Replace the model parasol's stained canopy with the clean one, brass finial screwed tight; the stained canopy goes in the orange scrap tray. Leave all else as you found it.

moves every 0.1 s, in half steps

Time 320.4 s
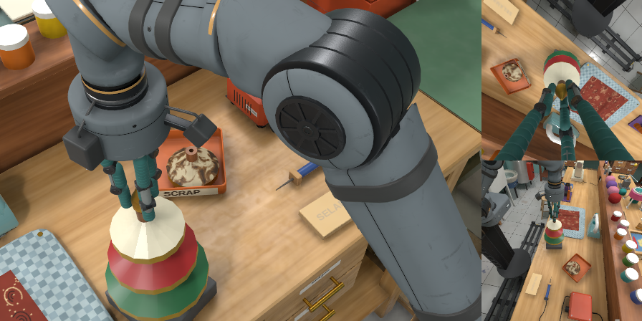C552 R467650351501600500537499407026e516569320

R500500500500610500500
R500500500501610502500
R500500500501610502500e503510503
R500500500500610500500
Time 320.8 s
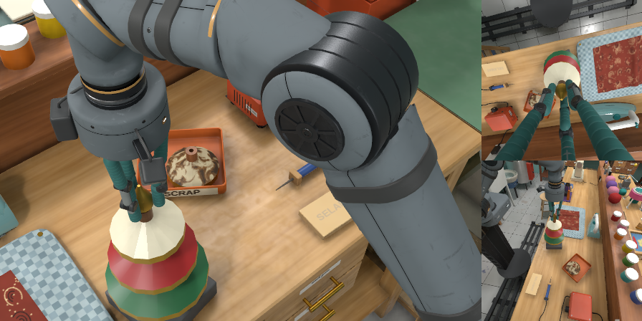C552 R467650351501600499457500410026e516570320

R500500500501610502500
R500500500501610502500
R500500500501610502500
R500500500501610502500
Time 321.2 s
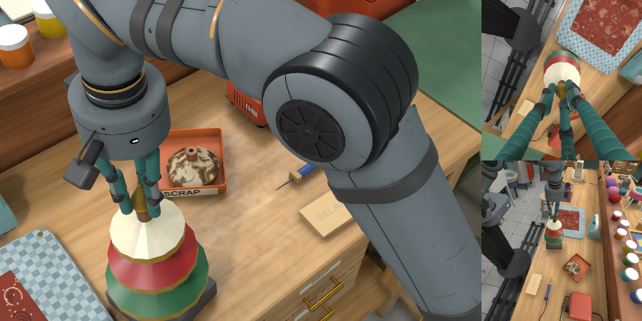C552 R467650351501600499404500471026e516571320

R500500500500610500500
R500500500502610499500
R500500500502610499500e502510499
R500500500502610499500
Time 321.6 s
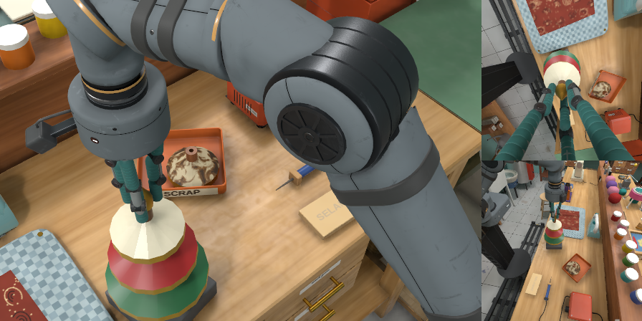C552 R467650351501600499414501551026e517572320

R500500500500610500500
R500500500500610500500
R500500500500610500500
R500500500500610500500
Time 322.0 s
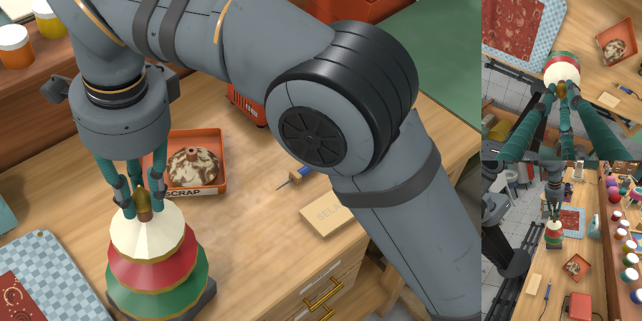C552 R467650351500600499479501598026e517572320

R500500500500610500500
R500500500500610500500
R500500500500610500500e504510499
R500500500500602500510
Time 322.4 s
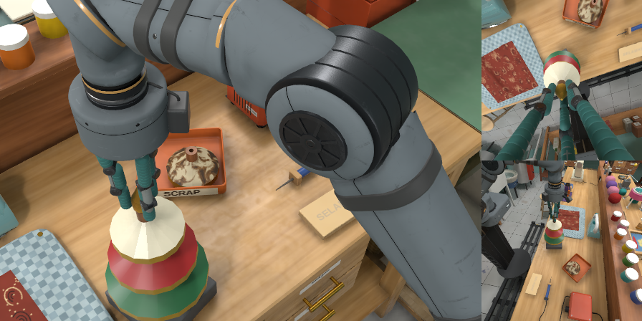C552 R467650351500600499549500587026e517574320

R500500500500564500500
R500500500500524500500
hold
hold
hold
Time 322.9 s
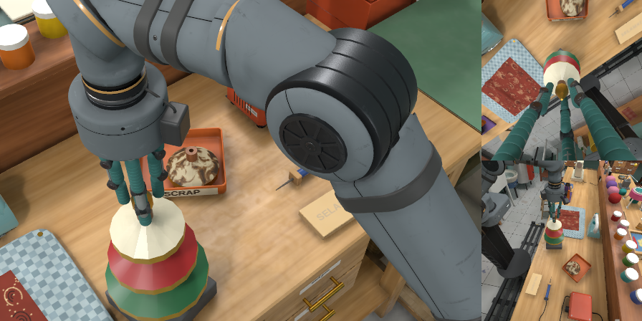C552 R467650351500600499572500570036e517574320

R500500500500454500500
R500500500500408500500
R500500500500390500500
R500500500500390500500
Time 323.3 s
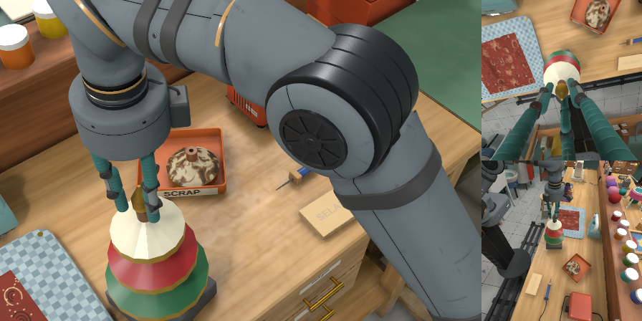C552 R467650351500600499526501597036e517573320

R500500500500390500500
R500500500500390500500e502500499
R500500500502390499500
R500500500502390499500
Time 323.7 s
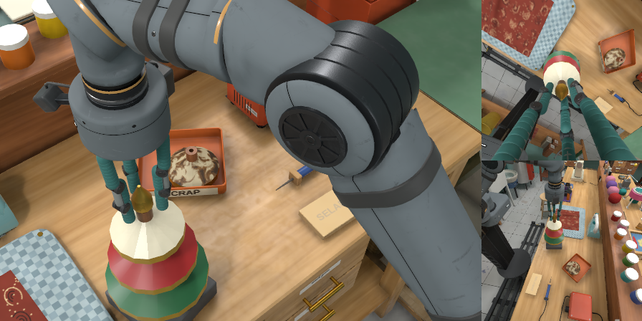C552 R467650351500600500446501584036e517572320

R500500500500390500500
R500498500499390498500
R500498500499390498500
R500500500500390500500
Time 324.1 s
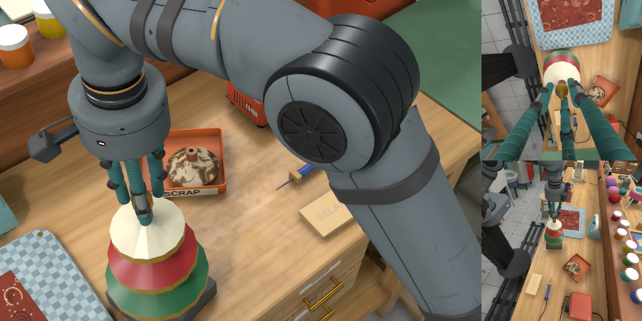C552 R467650351501600500402501517036e516571320

R500500500500390500500e499504502
R500500500500390500500
R500500500500390500500
R500500500500390500500
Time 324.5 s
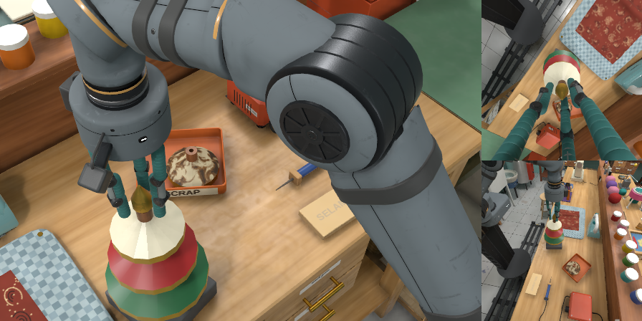C552 R467650351500600500421500439036e517570320

R500500500499390498500
R500500500499390498500
R500500500500390500500
R500500500500390500500
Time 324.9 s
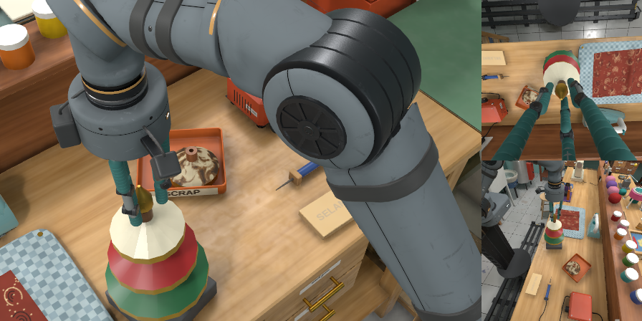C552 R467650351500600499491499400036e516569320

R500500500499390498500
R500500500499390498500e498504501
R500500500500390500500
R502500499500390500500
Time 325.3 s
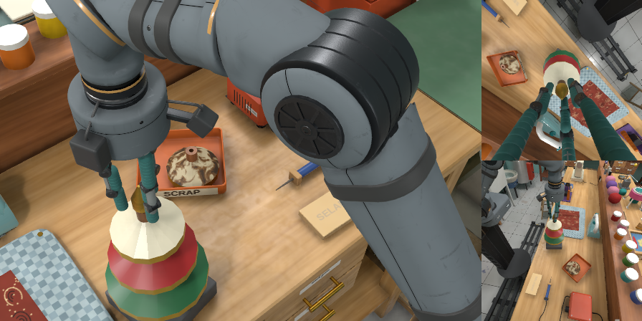C552 R467650351500600499567499426036e516569320

R500498500500390500500
R498500501502398499500
R498500501502436499500
hold
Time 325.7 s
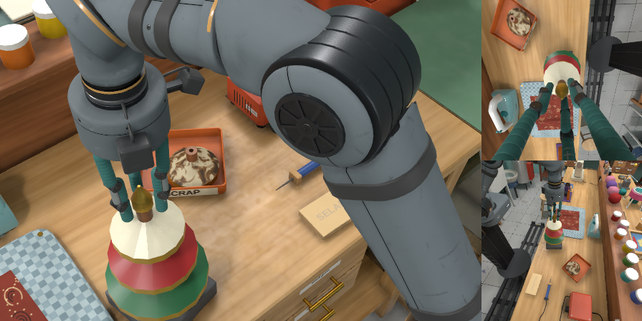C552 R467650351500600500599500486036e516569319

hold
R500500500500500500482
hold
hold
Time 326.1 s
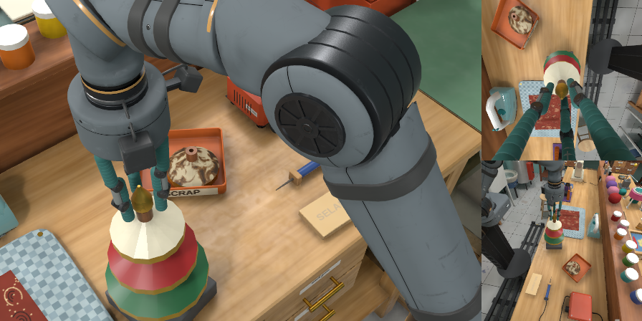C552 R467650351500600500599500487032e516568319

hold
hold
hold
hold
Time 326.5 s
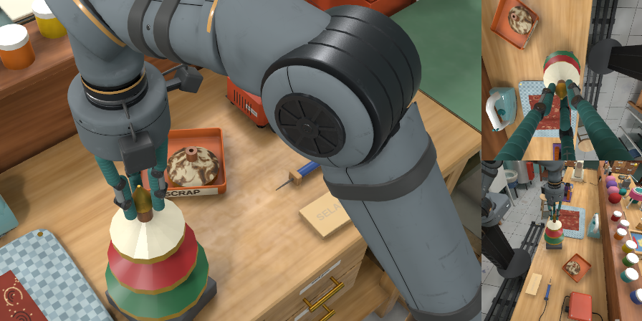C552 R467650351501600500599499487027e516569319

hold
R500500500500546500500
R500500500500592500500
R500500500500610500500e502506501
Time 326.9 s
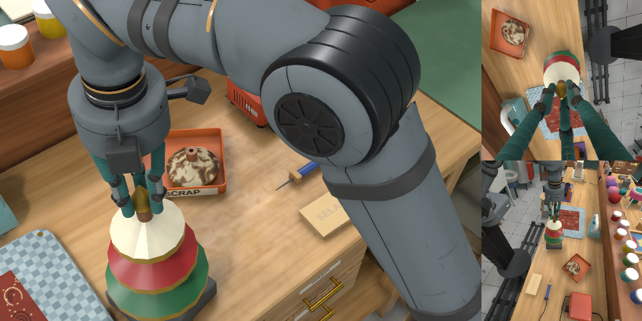C552 R467650351501600500589499455027e516568319

R500500500500610500500
R500500500501610502500
R500500500501610502500
R500500500500610500500
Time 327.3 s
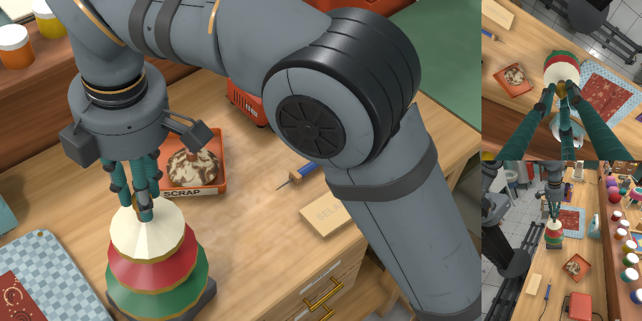C552 R467650351500600500527499404026e516569320

R500500500500610500500e501508502
R500500500500610500500
R500500500500610500500
R500500500500610500500
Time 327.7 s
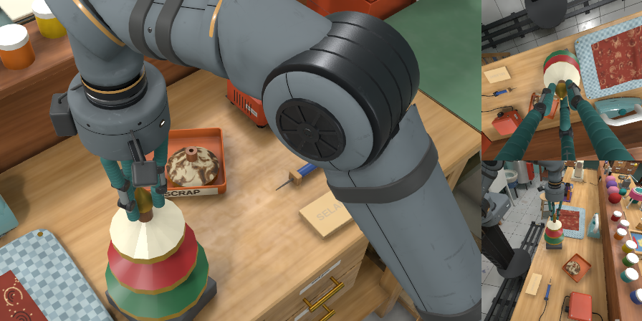C552 R467650351501600499448500415026e516570320

R500500500500610500500
R500500500500610500500
R500500500501610502500e504506501
R500500500501610502500
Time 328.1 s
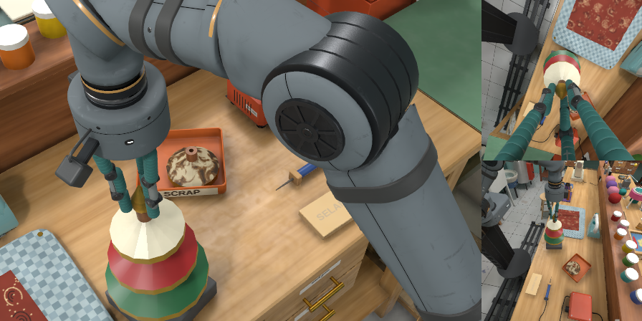C552 R467650351501600499402501481026e516571320

R500500500500610500500
R500500500500610500500
R500500500500610500500
R500500500500610500500
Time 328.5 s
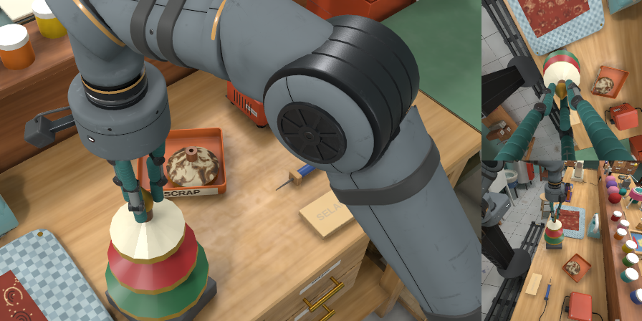C552 R467650351501600499419501559026e517571320

R500500500500610500500e501510502
R500500500501610502500
R500500500501610502500
R500500500500610500500
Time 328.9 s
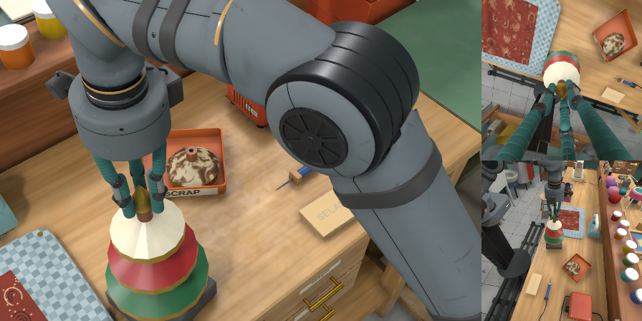C552 R467650351501600500489500599026e517573320

R500500500500610500500
R500500500500610500500
R500500500500604500510e501514502
R500500500501564502500
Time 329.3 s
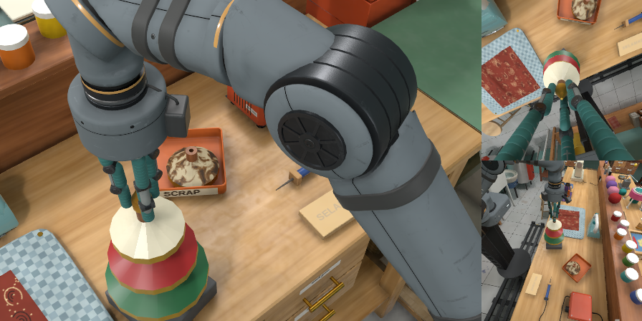C552 R467650351501600499564500577028e517574320

R500500500500522500500
hold
R498502501500500500500
hold
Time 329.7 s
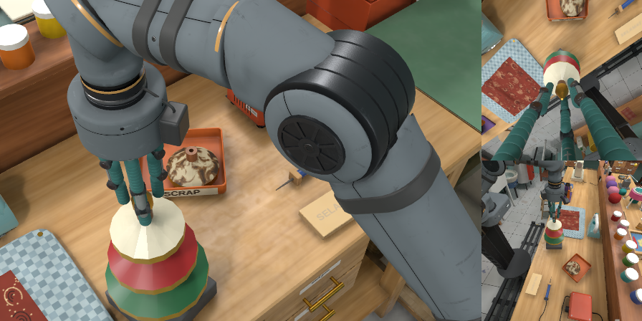C552 R467650351501600500572500570037e517575320

hold
hold
hold
R500500500500454500500
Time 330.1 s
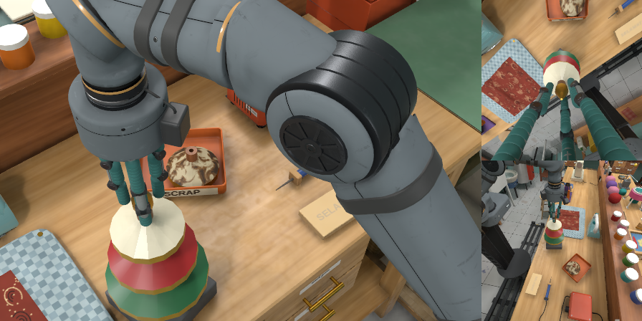C552 R467650351501600500572500570037e517575320

R500500500500408500500
R500500500500390500500
R500500500500390500500
R500500500500390500500
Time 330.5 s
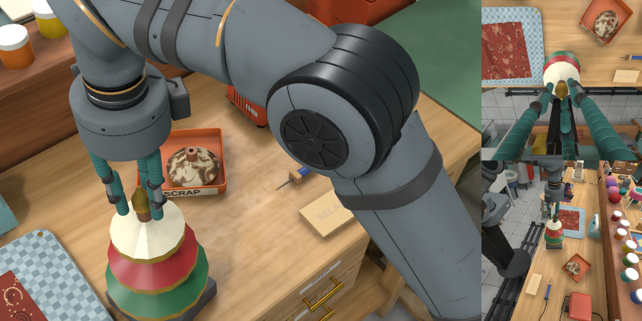C552 R467650351500600499505501600037e517573320

R500500500500390500500
R500500500499390498500
R500500500500390500500
R500500500500390500500
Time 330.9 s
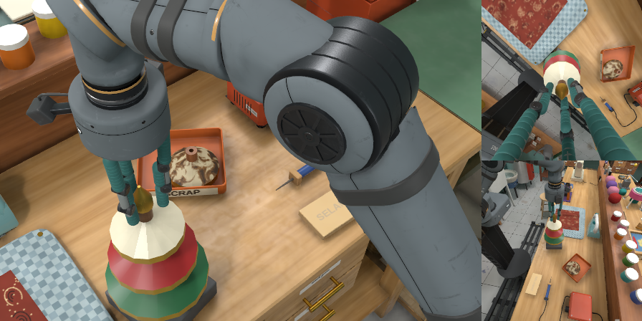C552 R467651351500600499430501571037e517571320

R500498500500390500500e502502499
R500500500500390500500
R500502500500390500500
R500500500500390500500
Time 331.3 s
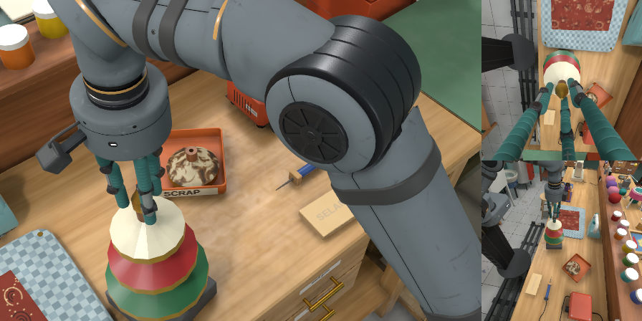C552 R467650351500600499400500496037e517571320

R499500498500390500500
R500500500500390500500
R501500502502390499500
R500500500501390498500
